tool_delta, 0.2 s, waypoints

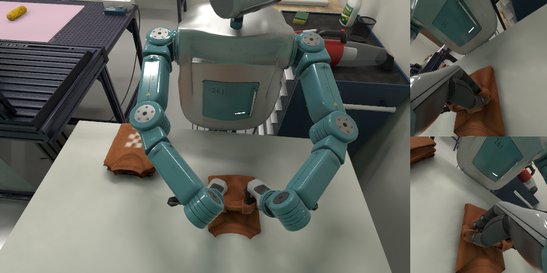R 35 691 310, -1 100 0, 44 0 90, 3, tips 15 33 125, 25 49 125, 4 53 126. L 165 690 307, 0 100 0, 40 0 -92, 2, tips 12 -35 125, 17 -52 126, 3 -53 125. Base. Camera 751, 1 77 64, 100 -1 0

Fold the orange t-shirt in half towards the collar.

R510521466500500498497t503524492i494486494m501491496 L511480467500500501498t506476491i503516494m501506497 B500500500
